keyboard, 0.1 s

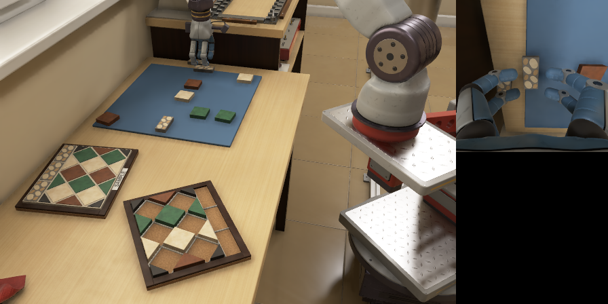R -87 631 1384, 1 100 -1, -18 -1 -98, 40, tips 18 -28 131, 18 28 131, -18 28 131, -18 -28 131. Base. Camera 670, 0 59 81, 100 0 0

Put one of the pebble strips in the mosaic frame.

-
